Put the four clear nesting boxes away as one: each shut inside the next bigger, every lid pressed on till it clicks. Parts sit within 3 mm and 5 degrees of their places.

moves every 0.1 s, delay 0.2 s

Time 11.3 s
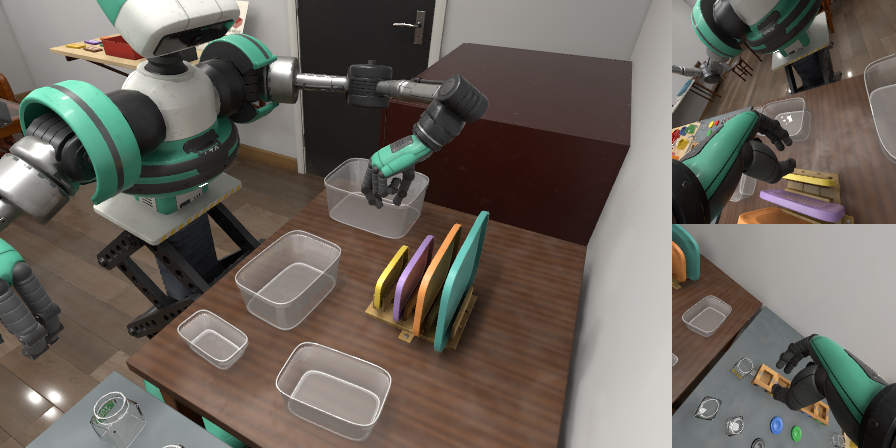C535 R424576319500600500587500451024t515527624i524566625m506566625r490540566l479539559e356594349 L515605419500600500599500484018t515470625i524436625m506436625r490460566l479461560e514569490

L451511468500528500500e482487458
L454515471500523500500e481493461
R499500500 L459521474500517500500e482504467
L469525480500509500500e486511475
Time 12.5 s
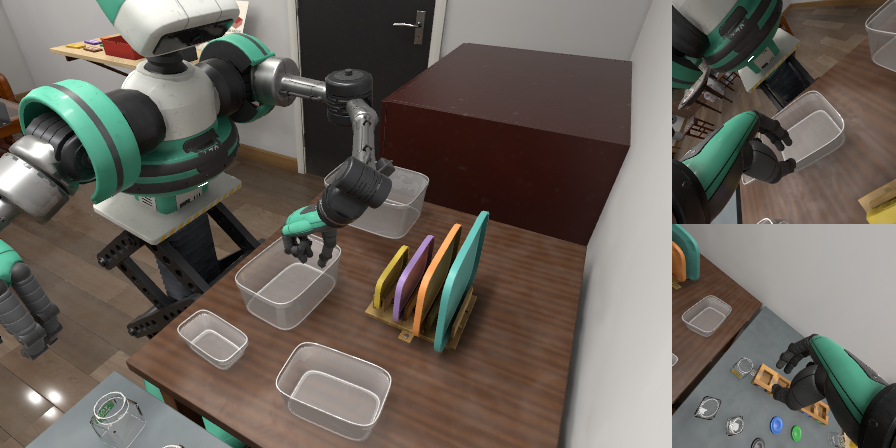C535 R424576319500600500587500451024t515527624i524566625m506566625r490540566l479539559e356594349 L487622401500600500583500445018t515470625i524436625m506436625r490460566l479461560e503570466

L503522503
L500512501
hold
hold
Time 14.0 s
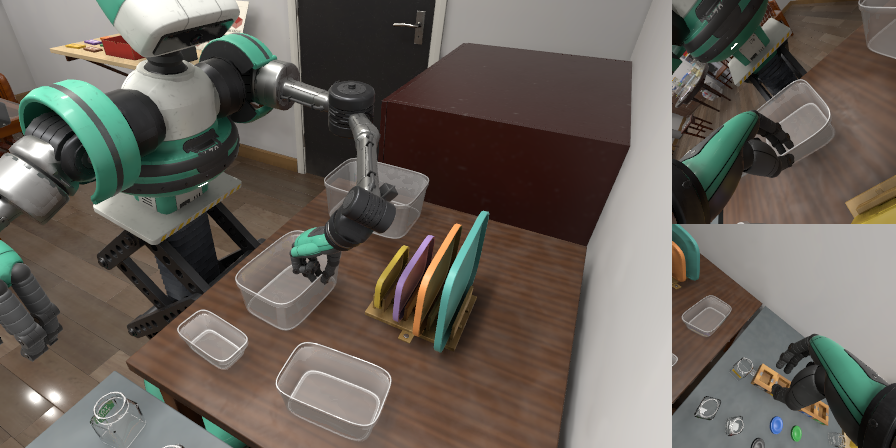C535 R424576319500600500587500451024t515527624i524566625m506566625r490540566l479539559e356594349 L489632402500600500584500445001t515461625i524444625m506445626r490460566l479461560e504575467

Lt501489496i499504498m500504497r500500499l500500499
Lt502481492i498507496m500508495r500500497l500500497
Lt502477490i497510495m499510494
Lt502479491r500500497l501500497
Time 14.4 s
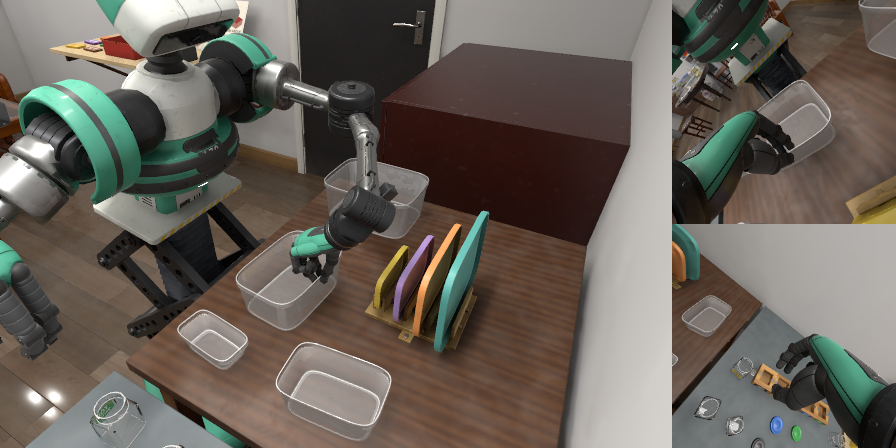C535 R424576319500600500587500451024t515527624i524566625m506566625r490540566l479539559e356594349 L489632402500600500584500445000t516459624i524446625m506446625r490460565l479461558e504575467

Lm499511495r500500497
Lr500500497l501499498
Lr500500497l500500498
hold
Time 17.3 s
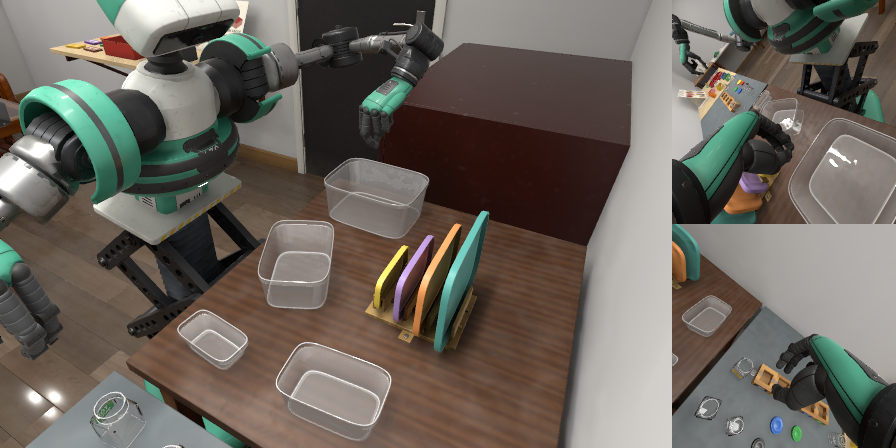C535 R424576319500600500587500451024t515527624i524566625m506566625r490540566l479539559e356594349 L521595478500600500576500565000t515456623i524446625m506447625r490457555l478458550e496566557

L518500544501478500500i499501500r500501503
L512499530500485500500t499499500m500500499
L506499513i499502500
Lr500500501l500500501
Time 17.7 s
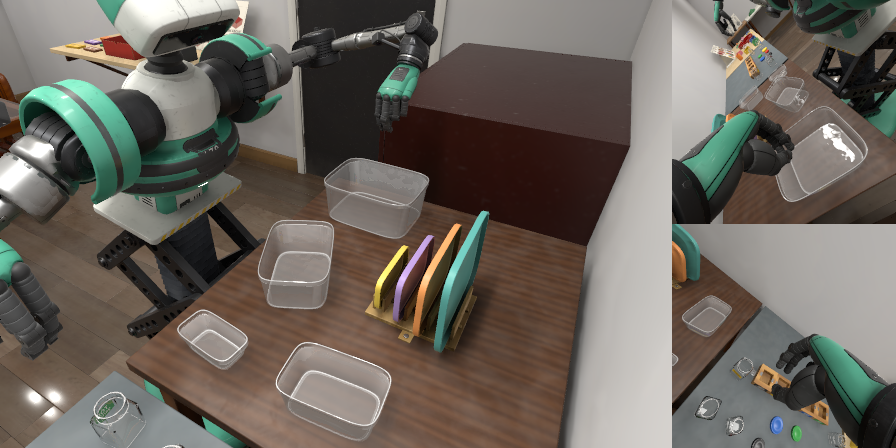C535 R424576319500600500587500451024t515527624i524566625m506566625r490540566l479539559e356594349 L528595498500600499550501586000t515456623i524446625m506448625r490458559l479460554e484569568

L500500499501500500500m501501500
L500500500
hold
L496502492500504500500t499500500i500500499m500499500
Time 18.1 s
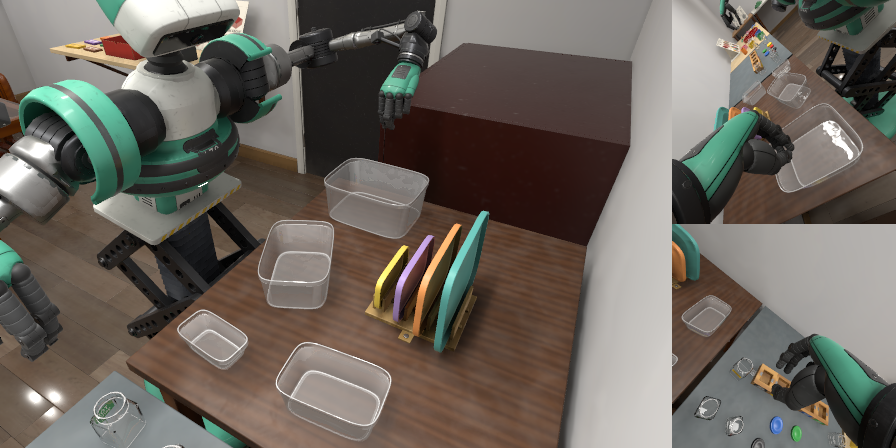C535 R424576319500600500587500451024t515527624i524566625m506566625r490540566l479539559e356594349 L529595498500600500550500587000t515456623i523447625m506448625r490458560l478460555e483569568

L489506477500510500500t499506501i500496500m500495500r500500502l500500502
L482511462500516500500t499512501i501492500m500491500r500501505
L477514450500520500500t499513501i500491501m500490501
L474515445500522500500t500509500r500501503l500500502e533494470
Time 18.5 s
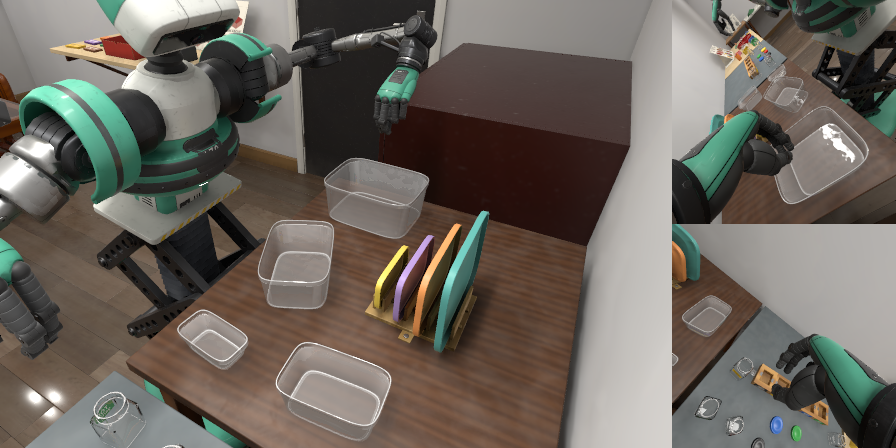C535 R424576319500600500587500451024t515527624i524566625m506566625r490540566l479539559e356594349 L524598489500600500561500579004t514462624i524443625m506443625r490459563l478460556e488568565

L473515444500523500500t501504500i500497500e534493464
L473515444499524500500m500499500e534495458
L473516444499524500500l501501502e533497451
L473516444499523500500e530498445
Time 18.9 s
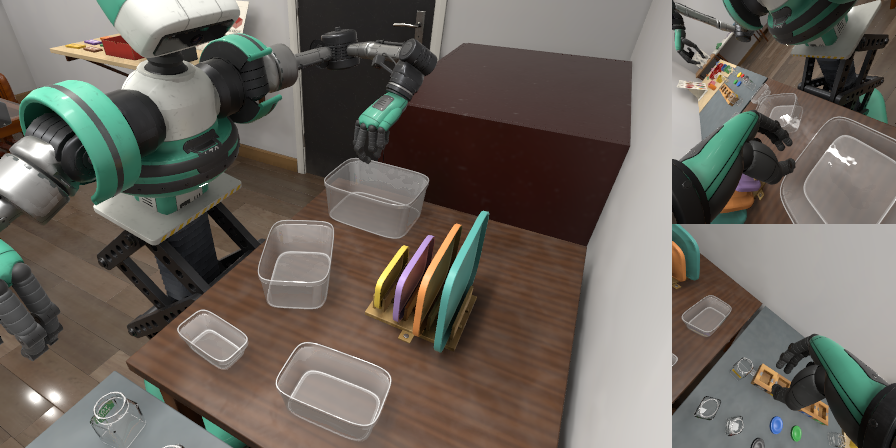C535 R424576319500600500587500451024t515527624i524566625m506566625r490540566l479539559e356594349 L513604465500600501584500554019t515470624i524437625m506436626r490460566l478460558e503566549

L473516444499523500500e526500440
L473516444499523500500e521502435
L474516444499523500500e515503430
L476516450499522500500e508506434
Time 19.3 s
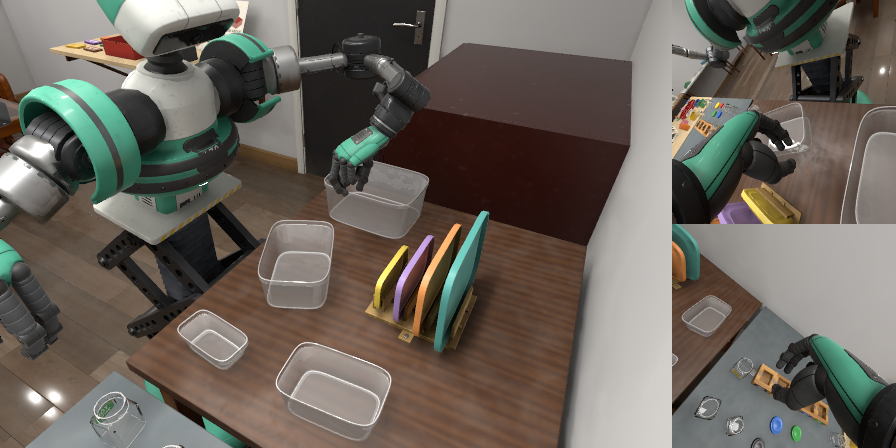C535 R424576319500600500587500451024t515527624i524566625m506566625r490540566l479539559e356594349 L502611441500600501598500522019t515470624i524436625m506436625r490460566l479461560e514566523

L481516460500518500500e502506446
L488511474499512499500
L495505489
L499500498499501500500
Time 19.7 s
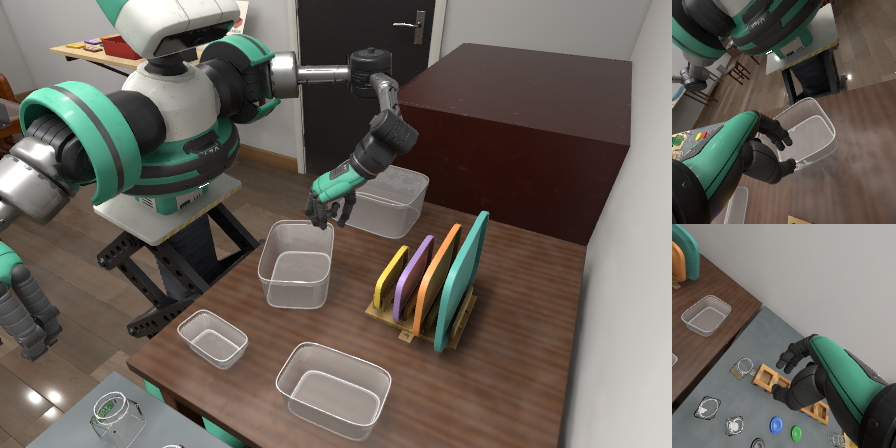C535 R424576319500600500587500451024t515527624i524566625m506566625r490540566l479539559e356594349 L494618423500600501600500495019t515470624i524436625m506436625r490460566l479461560e516568500

hold
hold
hold
L502513501
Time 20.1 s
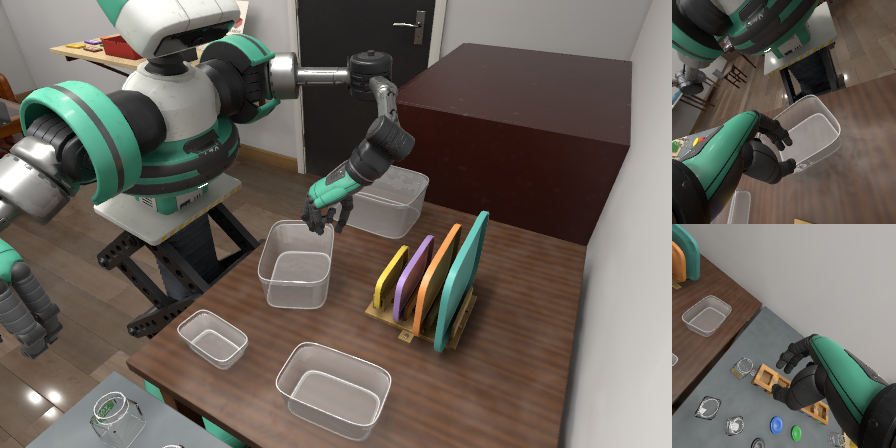C535 R424576319500600500587500451024t515527624i524566625m506566625r490540566l479539559e356594349 L493618423500600500600500494019t515470624i524436625m506436625r490460566l479461560e516568499

L503525501
L503526501
L502520500
L501517501e499504499
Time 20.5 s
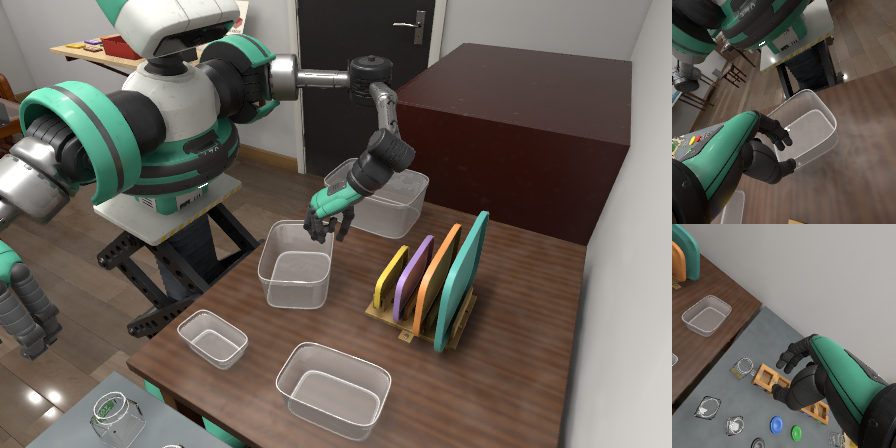C535 R424576319500600500587500451024t515527624i524566625m506566625r490540566l479539559e356594349 L495627423500600500600500494019t515470624i524436625m506436625r490460566l479461560e516572499

L500514501
L499508500
hold
hold
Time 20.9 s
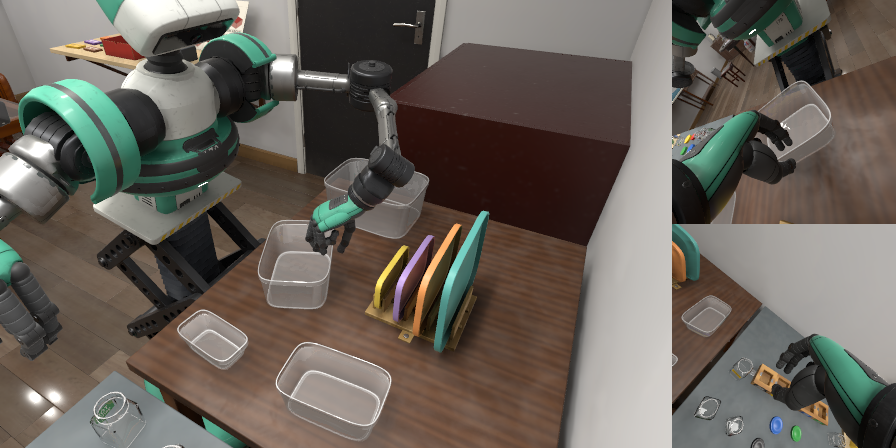C535 R424576319500600500587500451024t515527624i524566625m506566625r490540566l479539559e356594349 L494632423500600500600500494019t515470624i524436625m506436625r490460566l479461560e516574499

hold
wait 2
Lt500495500i500505500m500505500
L501499500
Lt500495500i500505500m500506500
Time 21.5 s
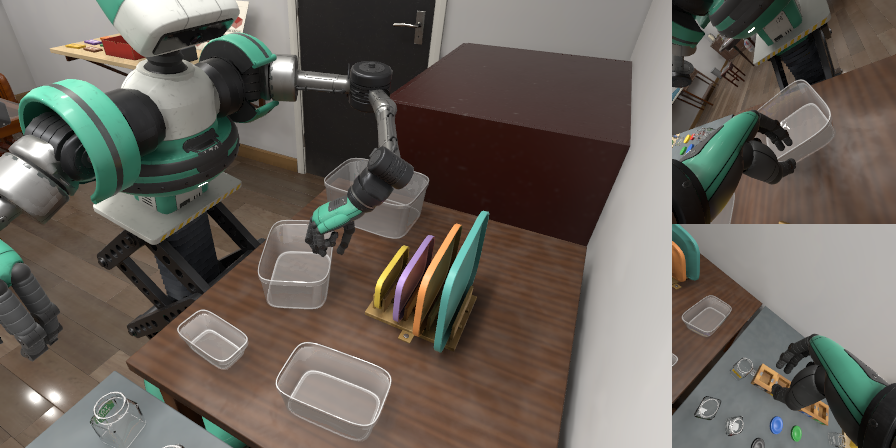C535 R424576319500600500587500451024t515527624i524566625m506566625r490540566l479539559e356594349 L494632423500600500600500494019t515470624i524437625m506436625r490460566l479461560e516574499

Lt500495500i500505500m500506500
Lt500496500i500505500m500506500
Lt500496500i500506500m500506500
Lt500495500i500505500
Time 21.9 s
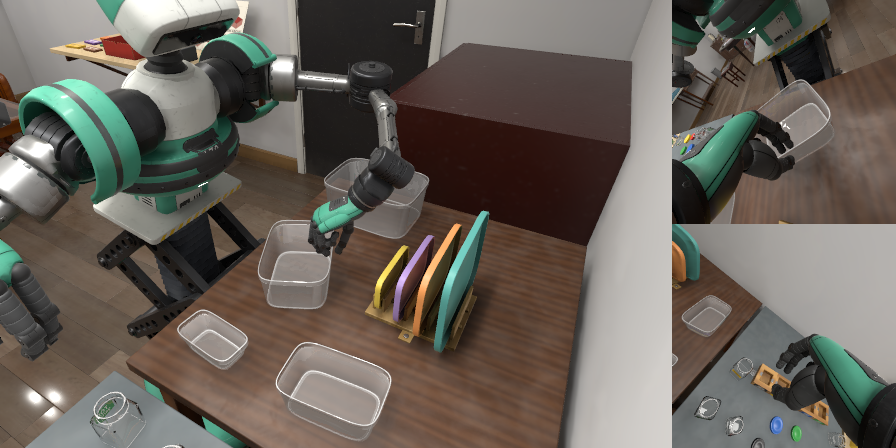C535 R424576319500600500587500451024t515527624i524566625m506566625r490540566l479539559e356594349 L495632423500600500600500494005t515464624i524443626m506444626r490460566l479461560e516574499

Lt500497499i499502499m500503499
Lt501488495i498505497m499505496r500500498l500500498
Lt502481492i497508496m499509494r500500497
Lt502479491i498509496m499510494l501500497
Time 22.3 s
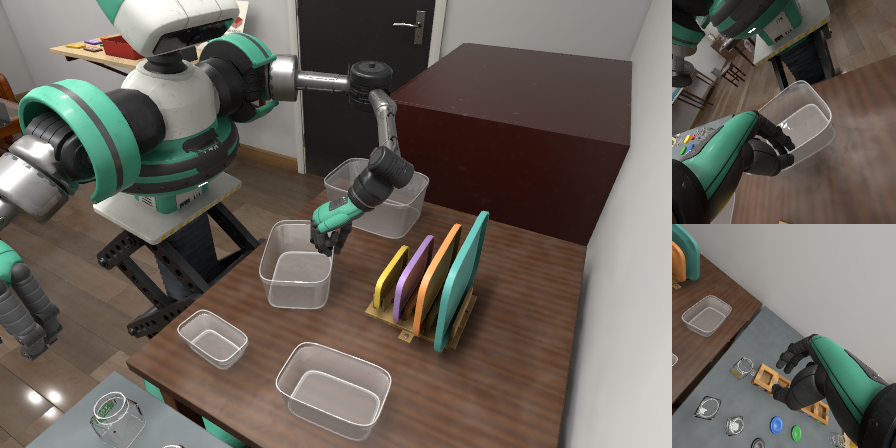C535 R424576319500600500587500451024t515527624i524566625m506566625r490540566l479539559e356594349 L495632423500600500600500494000t515462625i524447626m507447626r490460566l479461560e516574499

Lr500500497
Lr500500497l501499497
hold
Lr499500497l500500498
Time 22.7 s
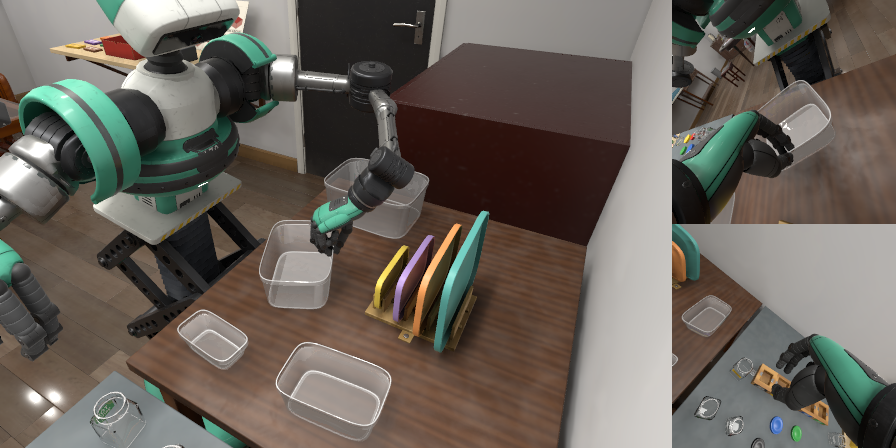C535 R424576319500600500587500451024t515527624i524566625m506566625r490540566l479539559e356594349 L495632423500600500600500494000t515460624i524447625m507447625r491460561l479460555e516574499

Ll500500498
Lr500499497l500500498
hold
L500493500l500499498
L500482500
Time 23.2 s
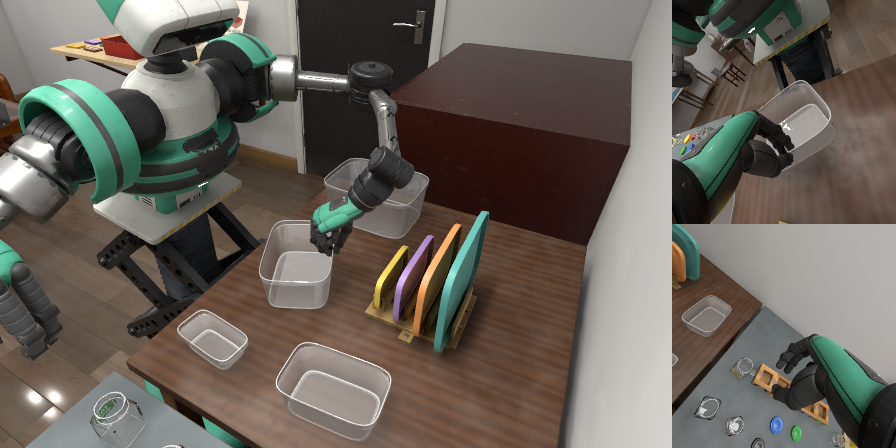C535 R424576319500600500587500451024t515527624i524566625m506566625r490540566l479539559e356594349 L495632423500600500600500494000t515460624i524447625m507447625r491459557l479460553e516574499

L500473500r499499499
L500470501
L500477501
L500488500t502482493i497510496m498511494r500498499l500499499
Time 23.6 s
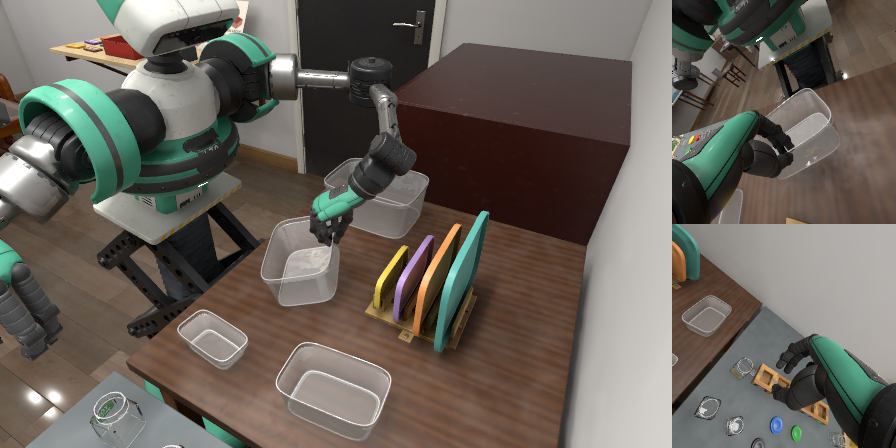C535 R424576319500600500587500451024t515527624i524566625m506566625r490540566l479539559e356594349 L495622423500600500600500494000t515459623i524447625m507447625r490458557l478459551e516570500

hold
hold
hold
L499495500t503479490i497514494m500513492e500494500
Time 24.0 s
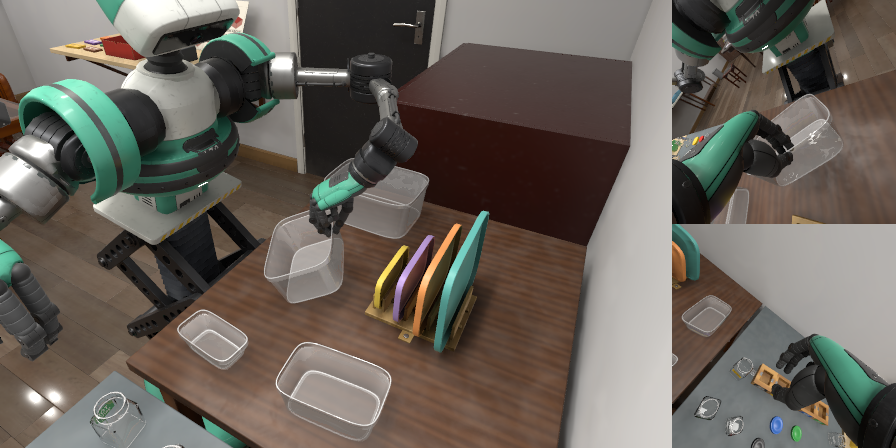C535 R424576319500600500587500451024t515527624i524566625m506566625r490540566l479539559e356594349 L495619423500600500600500494000t515459623i523446626m505447626r490457556l478458551e516569500

L500489501t503478490m500514492
L502478505500499500500
L503470509500497500500
L504465511500496500500m496514492
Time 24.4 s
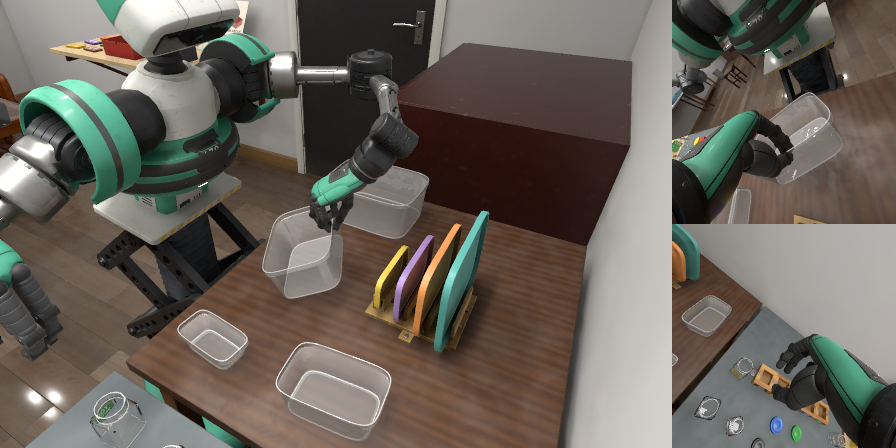C535 R424576319500600500587500451024t515527624i524566625m506566625r490540566l479539559e356594349 L495615423500600500600500495000t515459623i522446625m509447625r490457556l478458550e516567500

L505465512500496500500e499483514
L507466516500496500500
L509470520501495500500
L512476526501491501500
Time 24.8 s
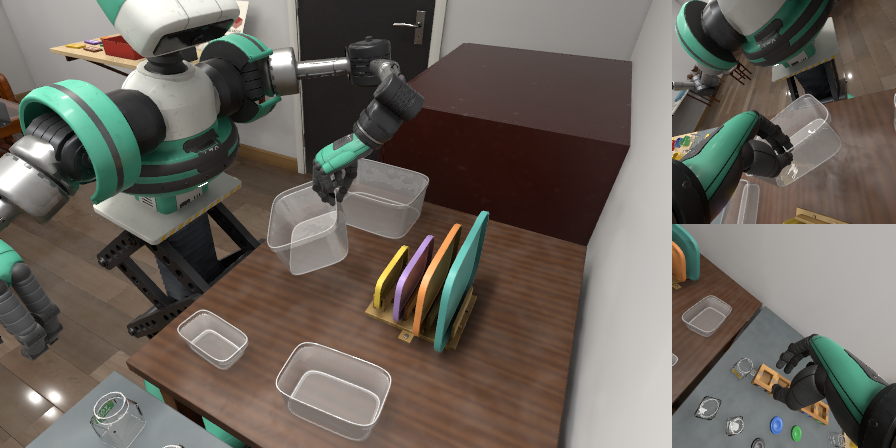C535 R424576319500600500587500451024t515527624i524566625m506566625r490540566l479539559e356594349 L497600429500600500600500501000t515459623i522446625m504447625r490457556l478458550e516560507

L513483531500486501500
L516490536500483500500
L518495540500482500500e489500548
L518498542500482500500
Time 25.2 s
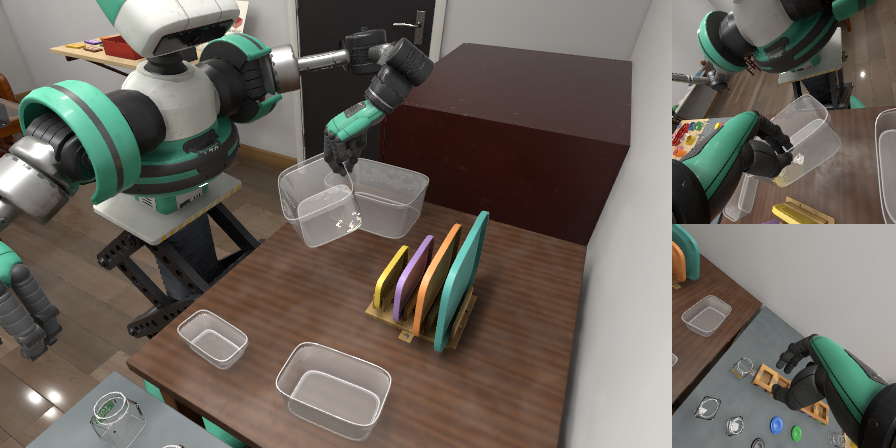C535 R424576319500600500587500451024t515527624i524566625m506566625r490540566l479539559e356594349 L503592442500600500598500519000t514459623i522446625m504447625r490457556l478458550e514560522

L518500542501482501500
L518500542501482501500
L519500542500482500500
L519499542500482500500
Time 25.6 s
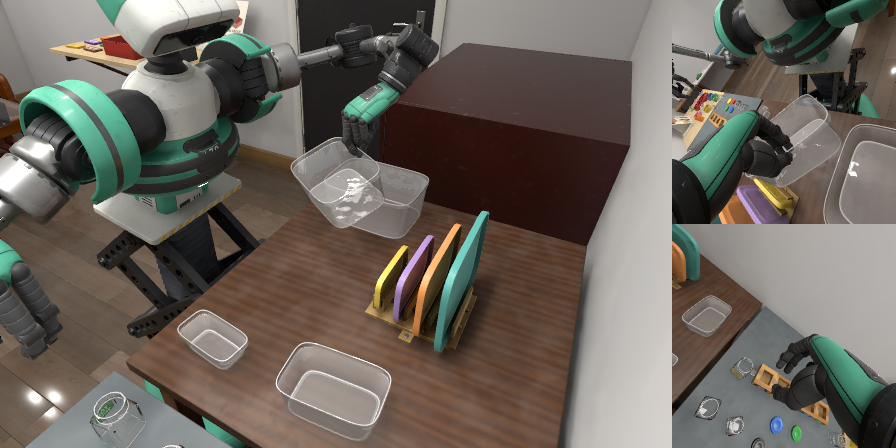C535 R424576319500600500587500451024t515527624i524566625m506566625r490540566l479539559e356594349 L511592460500600500589500545000t514459623i522446625m504447625r490457556l478458550e506562543

L519499542501482500500
L518499542501482500500t502478490m501513493
L518500541500482500500
L518500541500483500500
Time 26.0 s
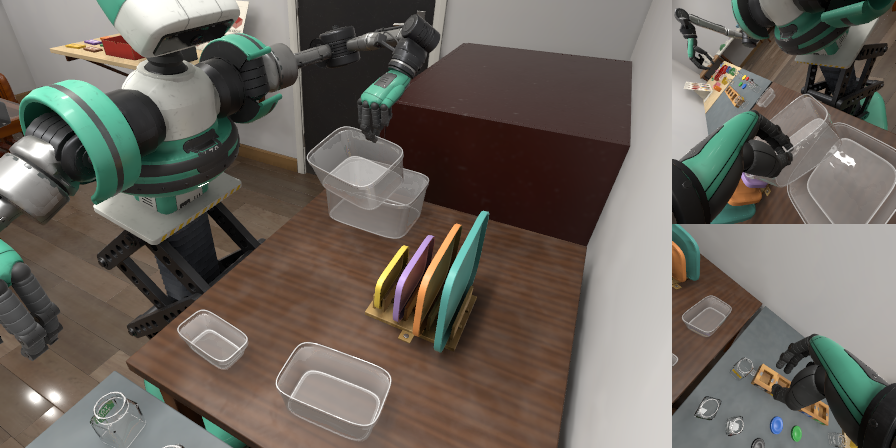C535 R424576319500600500587500451024t515527624i524566625m506566625r490540566l479539559e356594349 L519592478500600500574500567000t514459623i522446625m505447625r490457556l478458550e496566558

L518499541500483500500
L516499536501485500500
L513499529501488500500
L507499516500493500500m497514492
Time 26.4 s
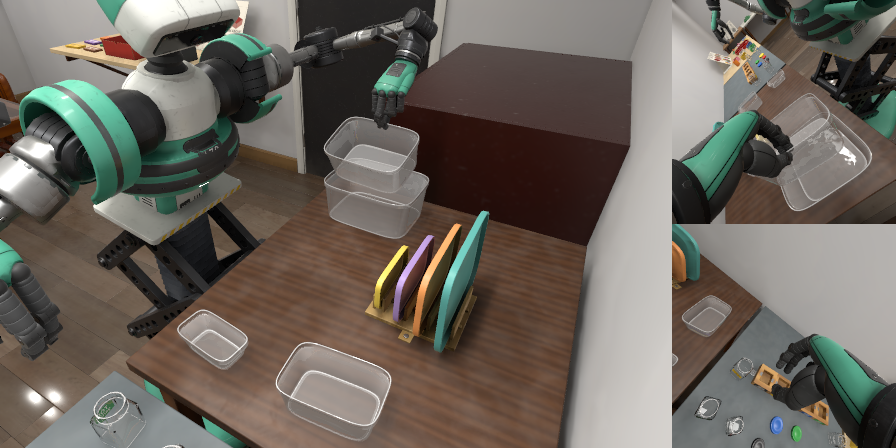C535 R424576319500600500587500451024t515527624i524566625m506566625r490540566l479539559e356594349 L526592495500600500555500584000t515459623i522446625m507447626r490457556l478458550e485568567

hold
hold
L500500499
Lm496515491
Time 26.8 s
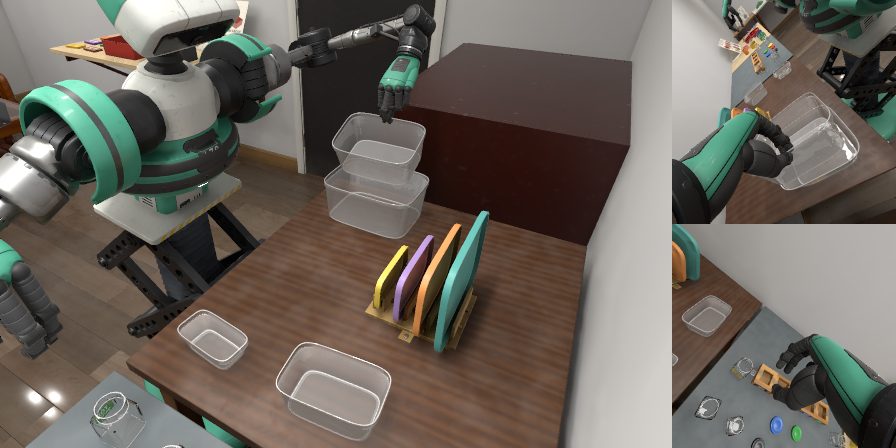C535 R424576319500600500587500451024t515527624i524566625m506566625r490540566l479539559e356594349 L528592499500600500549500587000t515459623i522447625m509447626r490457556l478458550e483569569

hold
L500507499500501500500
L499520497500503500500m500514492
L499532496
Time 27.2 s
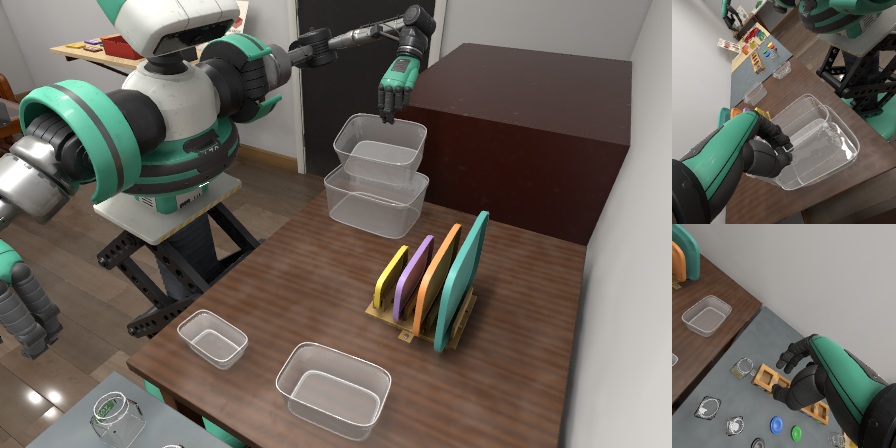C535 R424576319500600500587500451024t515527624i524566625m506566625r490540566l479539559e356594349 L528593499500600500550500587000t514459623i522446625m504447625r490457556l478458550e483569569

L499538498
L500541500m496515490
L500541501
L499537500
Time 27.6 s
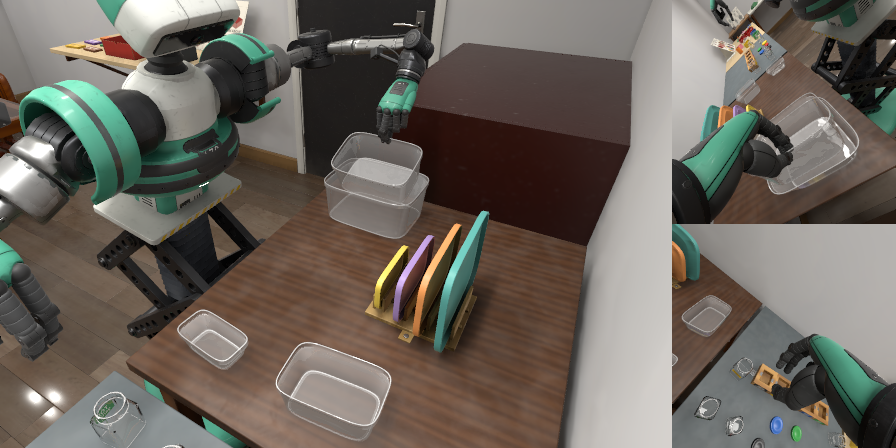C535 R424576319500600500587500451024t515527624i524566625m506566625r490540566l479539559e356594349 L528609498500600500552500586000t515459623i522447625m508447626r490457556l478458550e481570570

L499531500m500513492
L500524500501501499500
L500519500504501497500
L499515499508500495500
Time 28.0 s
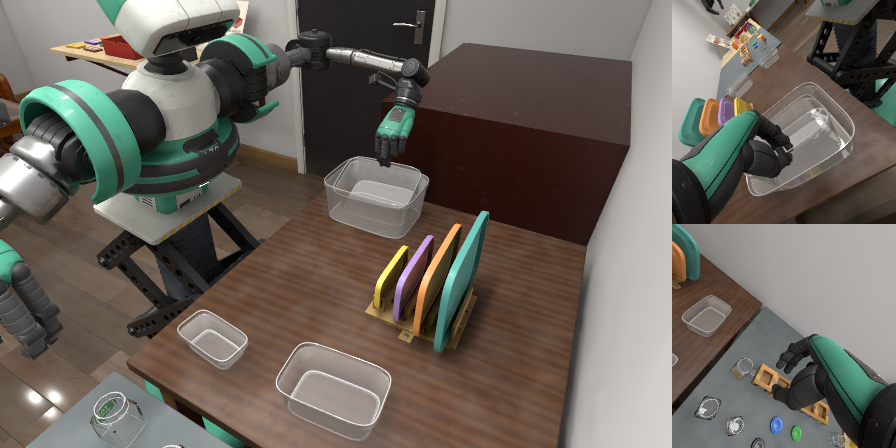C535 R424576319500600500587500451024t515527624i524566625m506566625r490540566l479539559e356594349 L528623498500600501552499585000t514459623i522447625m506447625r490457556l478458550e481571570

L498512498511500493500
L498510497513500491500
L498510497514500490500
L499508498512500492500i499511495
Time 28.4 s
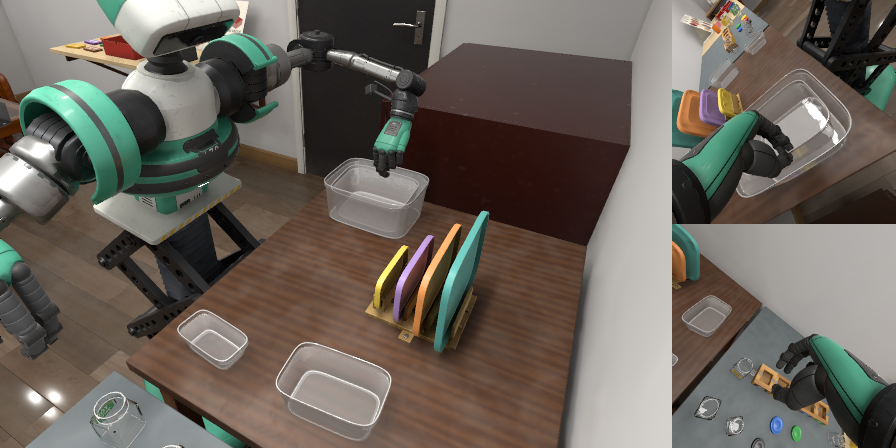C535 R424576319500600500587500451024t515527624i524566625m506566625r490540566l479539559e356594349 L528630498511598519551478583000t514461624i522448625m506448624r490457556l478458550e482571569

hold
Lt503474489i499509496m499512494
Li498507497
hold
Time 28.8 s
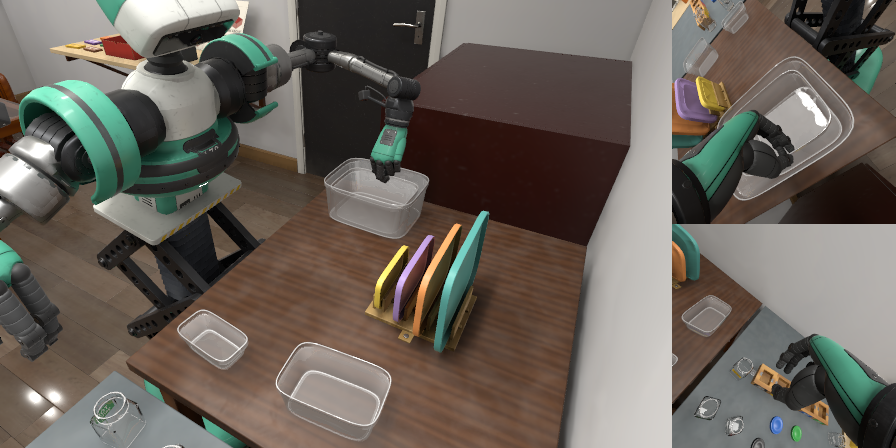C535 R424576319500600500587500451024t515527624i524566625m506566625r490540566l479539559e356594349 L528631498516595526550469581000t515462624i523449624m508448624r490457556l478458550e484571568

Lt500486495i499504498m497507496
Lt499500500i501500500m499500500
Lt500501500i501499500m500499500
Lt500501500i500499500m501498500
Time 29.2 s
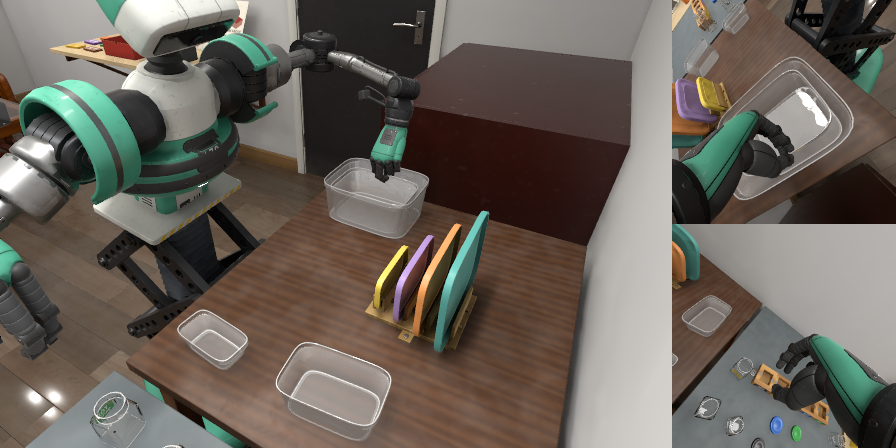C535 R424576319500600500587500451024t515527624i524566625m506566625r490540566l479539559e356594349 L528631498516595526550470581000t515463625i523448625m507448624r490457556l478458550e484571568

Lt500501500i500498500m500497500
Lt500502500i500497500m500497500
Lt500504499i500494500m500494500r500502504l500501503
Lt500503499m499495500
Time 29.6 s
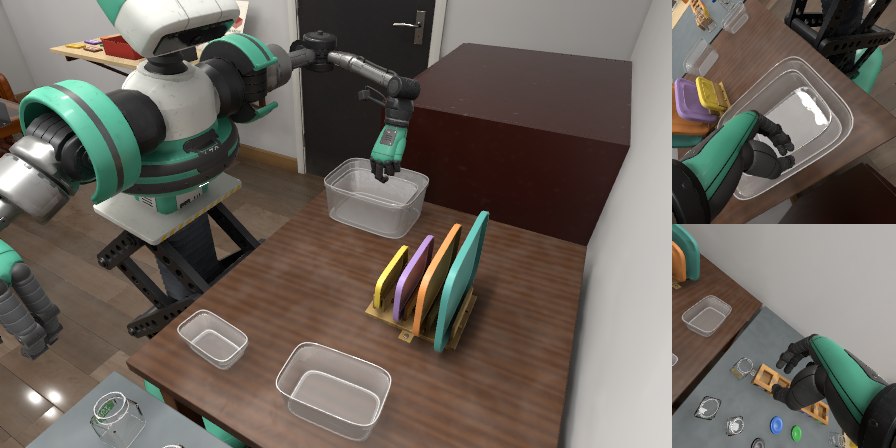C535 R424576319500600500587500451024t515527624i524566625m506566625r490540566l479539559e356594349 L528631498516595526550469581005t515465625i524446625m508445624r490457556l478458550e484571568

Lt500501500i500496501m499496501r500502507l501502506
Li500498501m499498501r500500504l500501503
Lr500500504
L499500499t500499500i500499500l500500502
